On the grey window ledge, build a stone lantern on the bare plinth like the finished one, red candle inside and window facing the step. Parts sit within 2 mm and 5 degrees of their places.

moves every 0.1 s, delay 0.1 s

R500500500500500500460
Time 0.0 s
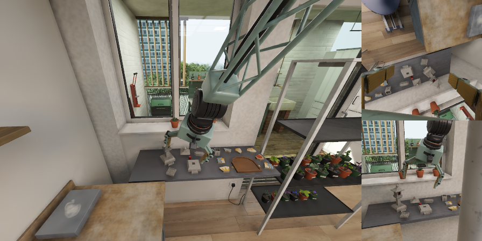C525 R504602375480590539408469524176e548445260

R502503503499503501460
R506507509496508503460
R508513514493514505500
R509519516491518506460
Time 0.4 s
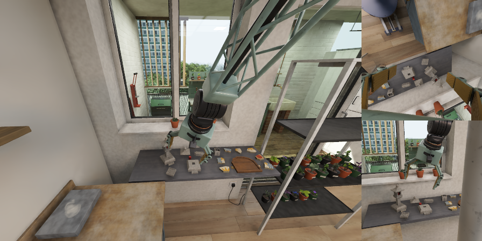C525 R506604377480591538411467533159e548445263

R509522516490522506460
R510523515489524507460
R509522515489525507460
R509521515490525507460
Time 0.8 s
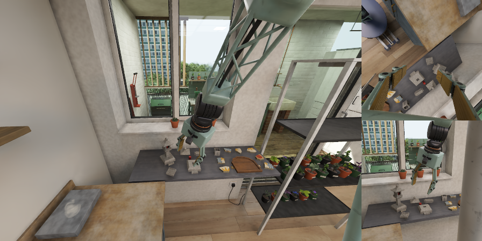C525 R510613384482594529431467564101e545448278

R509518516490525507462
R510516515490525507500
R509515516491526507500
R508515515491526507500
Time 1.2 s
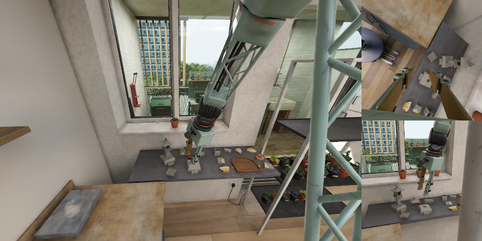C525 R513621390481596520464474589056e544452293

R509513515491526507500
R509513516491526506500
R508512515491525506500
R508512516491525506500
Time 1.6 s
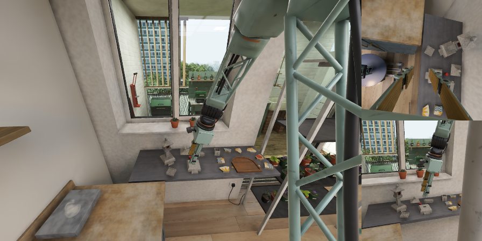C525 R517627397478596514503486599056e545456306

R509511515491526507500
R509510515491526507500
R509510515491526506500
R508510515490526506500
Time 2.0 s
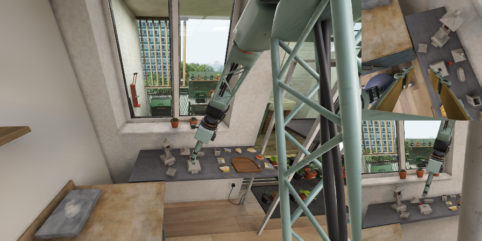C525 R521631404473596509541503591056e548461317

R508510515490525506500
R509510515490525506500
R509510515490525506500
R508509516490526506500
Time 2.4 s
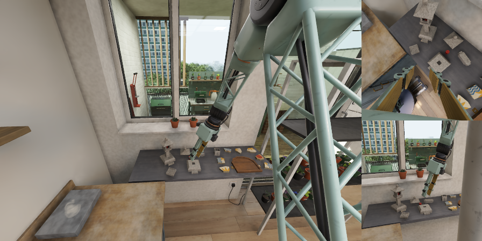C525 R524636410467594505571521567056e552466327

R508509516489526506500
R508509515489525506500
R509510515489524507500
R509509516489525507500
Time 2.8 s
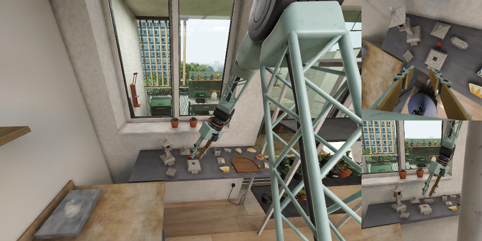C525 R528640418460591503589538526056e558474338

R509509516488525506500
R508509516488525506500
R509509517488524507500
R509509517487524507500
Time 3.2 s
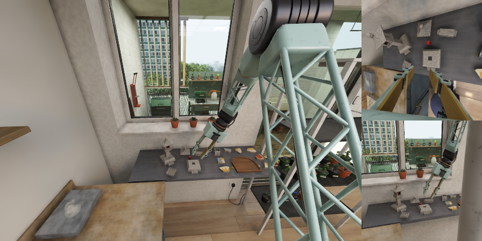C525 R531643424453588502588547490056e562478344

R509509518487524507500
R509509518487524507500
R510509518487524507500
R510510518486524507500
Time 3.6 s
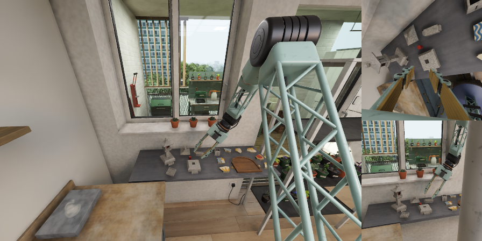C525 R535647431446584502573548451056e569486353

R510510519486523508500
R511510520486523508500
R511510521485523508500
R510511521485523508500
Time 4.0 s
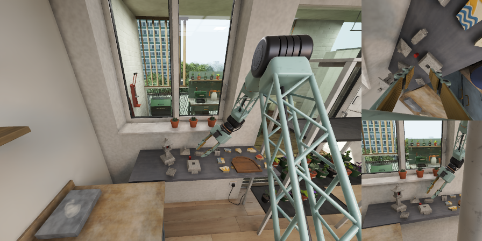C525 R539651440438578503545539420056e576495361

R511512523485522508500
R512513524485522509500
R513514527484522509500
R513515529485521509500
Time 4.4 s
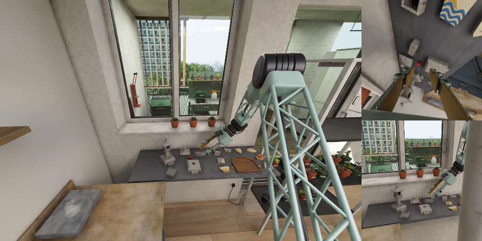C525 R544657450431572506513520403056e583505369

R512515528487518509500
R510515524490515507500
R507516521494510505500
R504515518
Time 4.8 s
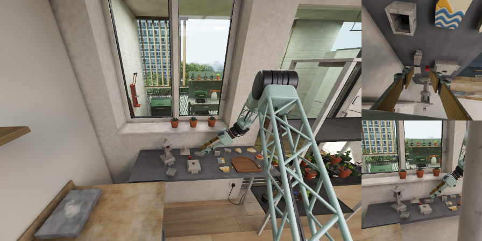C525 R549664462425565509487499401056e591521378

R502513513
R499508507
R499504503
R499503501
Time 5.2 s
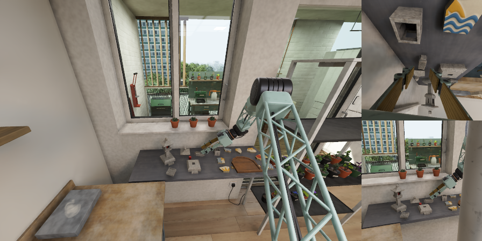C525 R549668466424564510486499401056e592526381

hold
hold
hold
R496506500
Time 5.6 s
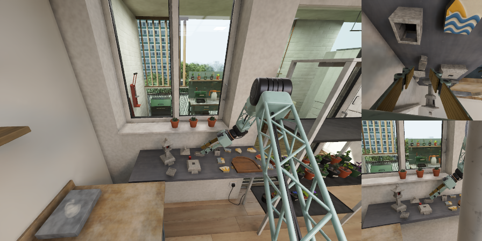C525 R549668466424565511486500401056e591526381

R492513501
R489518502
R489519502
R490516502
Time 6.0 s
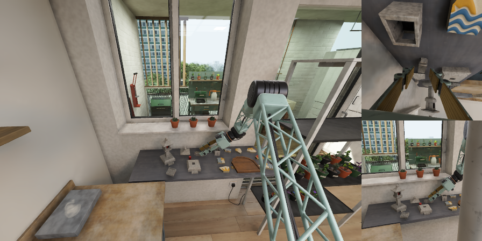C525 R546674466424565510486500401056e590529383

R493512501
R497506500
R499502500
hold
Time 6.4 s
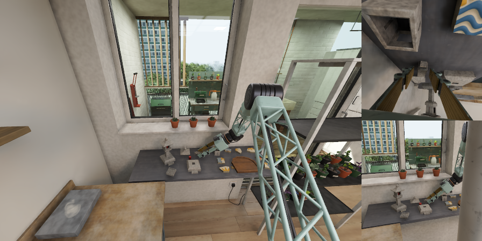C525 R543678467424564511486500401056e589532385

R500500500500500500461
hold
hold
hold
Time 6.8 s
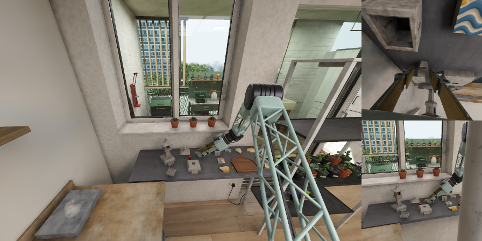C525 R543678467424564511486500401042e589532385

hold
hold
hold
hold
R500492500500500499500
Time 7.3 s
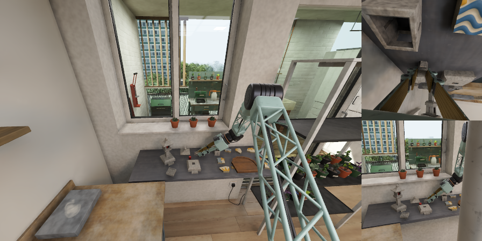C525 R543678467424564511486500401029e589532385

R500484500501499498500
R499481499504497494500
R497483500507495489500
R492483498510492485500
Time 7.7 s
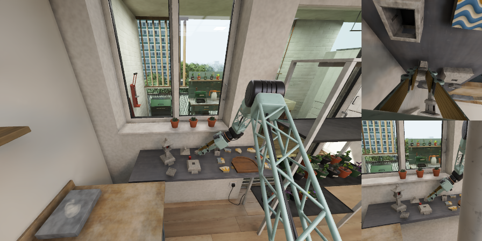C525 R543673467426567511488503401029e587527383

R489482496512490481500
R488484493513488479500
R488485490513486477500
R489488488512485477500
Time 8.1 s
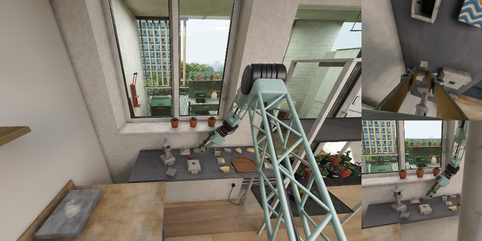C525 R539667465443580516504522403029e575511375

R490489487512485478500
R491491487512484479500
R491492487512483479500
R491493486512483479500
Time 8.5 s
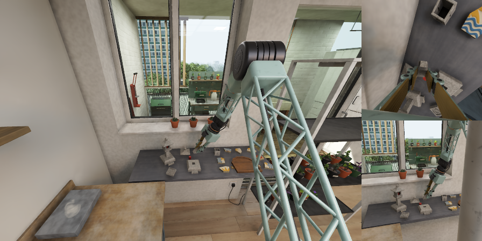C525 R535662460465591523534535413029e560496364

R492494485512483480500
R492494485511482481500
R492495485511481481500
R493496484511481482500
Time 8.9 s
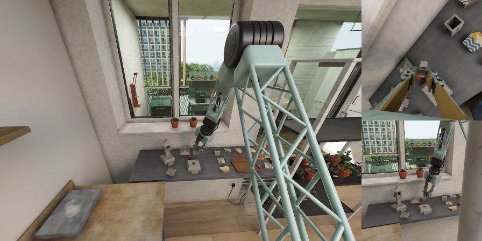C525 R532659453486593535568535435029e546485353

R493496483512481482500
R493497481511480483500
R494499479511480484500
R496500477511480485500
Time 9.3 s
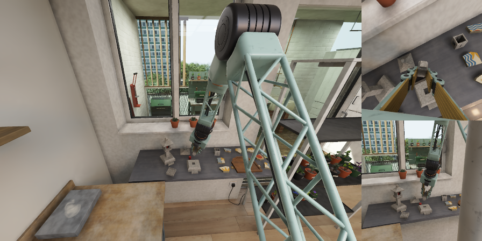C525 R529657448496588547588525460029e540481348

R493499478510479485500
R493500476509480486500
R494502476508482488500
R493503478506486492500
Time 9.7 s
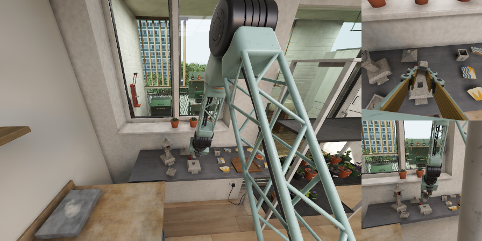C525 R526657436498578562600507495029e535480345

R494506482502491495500
R497506489500495497500
R499506495499498499500
R500504499
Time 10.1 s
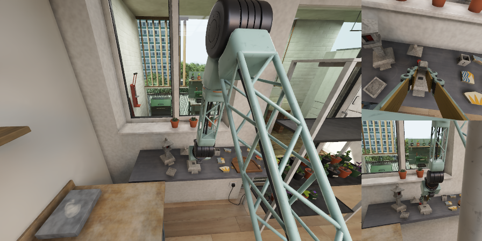C525 R524659430496575566600499507029e534481346

R500502500
R501500499499500500500
hold
hold
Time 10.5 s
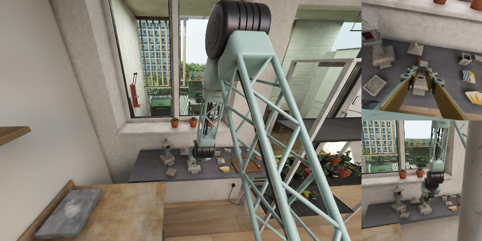C525 R524660429495576564600500508029e534481347

hold
hold
R500505499
R501510499
R501511500
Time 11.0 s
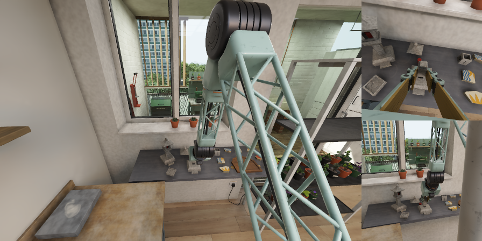C525 R524662429495577564600500508029e534483349

R500508500
R500507500
R500507500
R500504500
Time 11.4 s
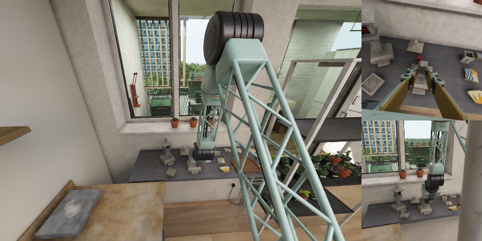C525 R525665429495577564600500508029e533485351

hold
R500500500499500500500
hold
hold
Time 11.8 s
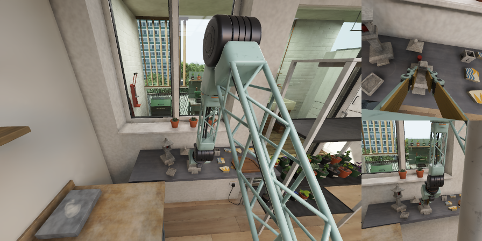C525 R525666429495577564600500508029e533486352

hold
R500501499501500500517
hold
hold
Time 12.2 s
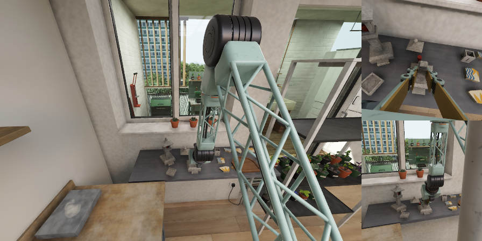C525 R525666429495576564600500508029e533486352

R500500501
hold
hold
hold
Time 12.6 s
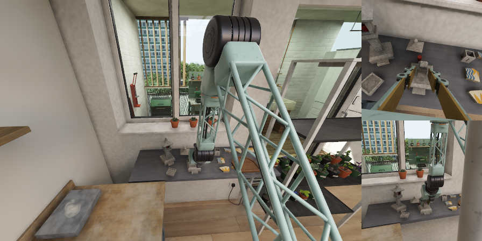C525 R525667429495576564600500508046e533486352

hold
R500491495
R500482488500501500500
R496478475500503500500
R490483466500506500500
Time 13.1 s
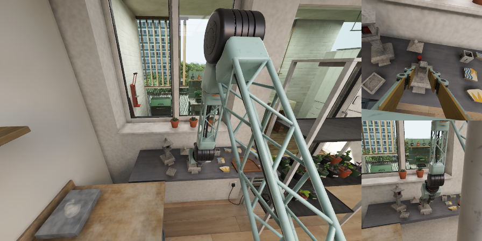C525 R525663427495576564600500507046e533483348

R479491465501509500500
R470499469502510499538
R464507476502510499500
R462509483501511499500
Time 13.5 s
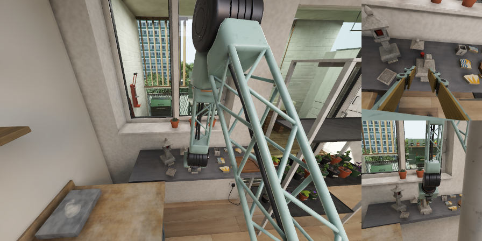C525 R515658412503575566600500495052e516479338

R460509489501511499500
R455510494501511499500
R452512499502511499500
R452514503502510500500
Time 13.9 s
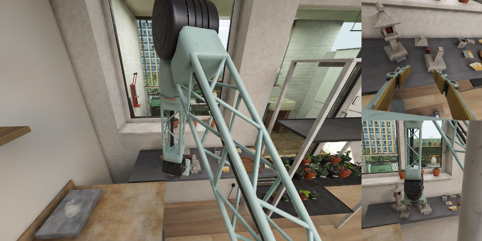C525 R497662408515573566598500478084e492485334

R458515505501508500500
R470514507501505500500
R479512508501502501500
R490509506
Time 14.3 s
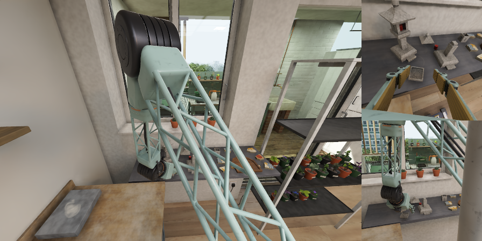C525 R482668409523572566595499468084e480492334

R496505504500500501500
R500503503
R500502502
hold
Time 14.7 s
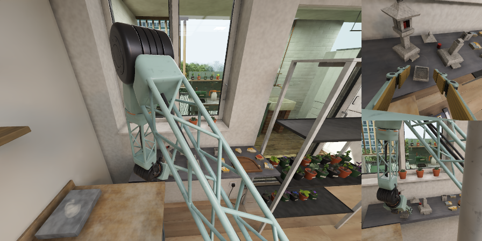C525 R479671411523572565594500467084e477495335

hold
R501500500
hold
hold
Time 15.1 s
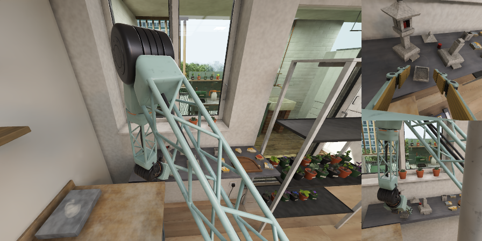C525 R479671411523572566594500467084e477495336

R501504501
R502509503500499500500
R503513506
R503513506
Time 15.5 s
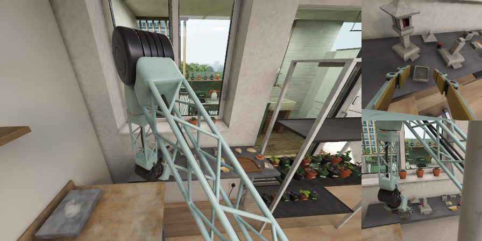C525 R480674412522572566595500468084e477498338

R502511505
R501507504
R500503502
hold
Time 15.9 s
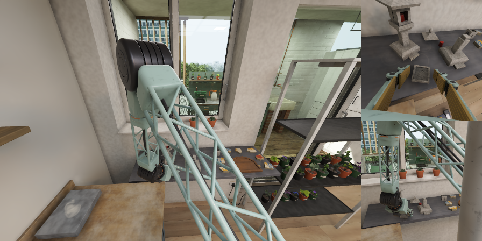C525 R481678414522572566595500468084e476501341

hold
R500500500500500500461
hold
hold
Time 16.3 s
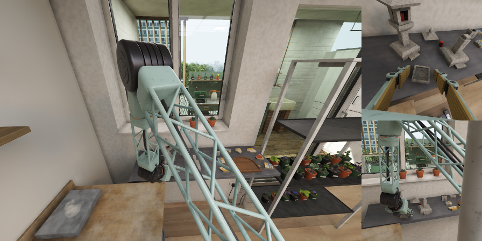C525 R481678414522572566595500468084e476501341

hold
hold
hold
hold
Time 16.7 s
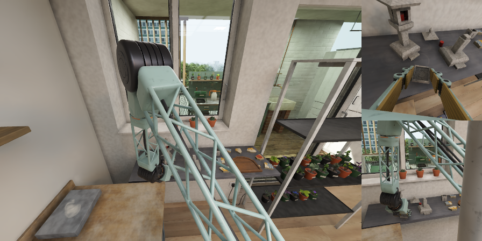C525 R481678414522572566595500468057e476501341

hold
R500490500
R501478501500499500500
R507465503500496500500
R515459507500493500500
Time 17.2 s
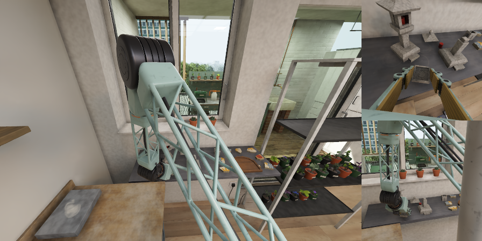C525 R481674415522572566595500468058e478497339

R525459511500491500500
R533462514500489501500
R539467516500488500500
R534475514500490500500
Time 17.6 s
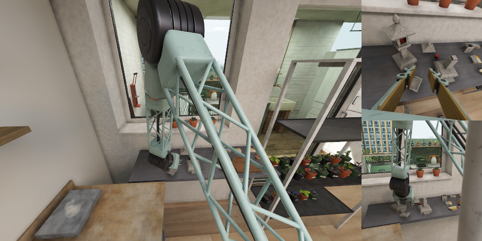C525 R492655420512572568599500483045e503479333

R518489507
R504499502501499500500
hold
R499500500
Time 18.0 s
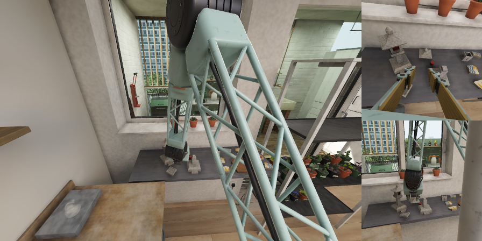C525 R499650423506572569600501491045e510477332

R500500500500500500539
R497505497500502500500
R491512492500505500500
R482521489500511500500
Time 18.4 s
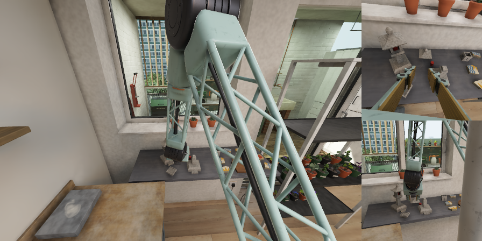C525 R498652422507572569599501488056e506478333

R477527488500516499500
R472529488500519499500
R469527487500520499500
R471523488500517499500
